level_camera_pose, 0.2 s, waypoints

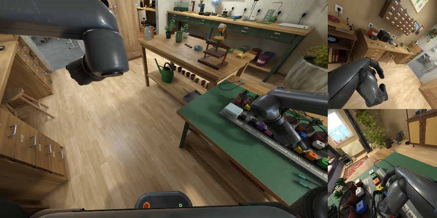R 580 441 230, 84 54 10, -3 23 -97, 9, tips 17 29 107, 26 64 109, 6 44 75, -13 40 67. L -254 183 371, -21 40 89, 90 -27 33, 5, tips 17 -31 108, 25 -61 109, 6 -44 75, -13 -40 66. Base. Head -1 47. Camera 527, 0 74 68, 100 0 0
R645610307584554510497523403009t500500500i500500500m500500500r500500500 L437546343479540589590473533005t500500500i500500500m500500500r500500500 B500500500 E500500

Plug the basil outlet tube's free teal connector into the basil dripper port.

R648610308584554510496523403002t501504501i500495500 L437546343479540589590473533004i501500500
